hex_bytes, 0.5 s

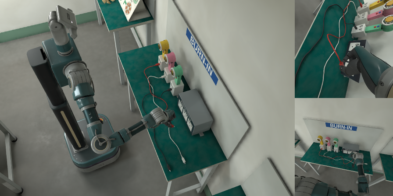R 128 1496 765, 43 87 -24, 8 23 97, 1, tips 15 35 124, 16 57 125, 7 45 62, -10 43 56, -22 42 50. Base. Camera 2396, 0 84 54, 100 0 0

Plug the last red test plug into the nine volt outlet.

86E97082B6BB4FD540FFF800800800800800800800800800800800800800800800800800800
